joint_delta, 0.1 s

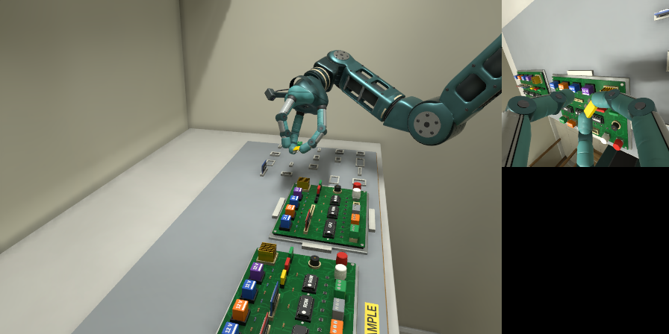R joints 7 29 86 76 -98 135, 508 139 117, -18 59 -79, -34 -79 -51, 24, tips 0 -24 153, 16 9 151, -16 9 151. Torso joints 657. Base. Camera 77 787 388, 60 -70 -38, -76 -65 0

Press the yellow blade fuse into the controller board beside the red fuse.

R496520549327506600485t500500500i495496497m505496497 B500500500
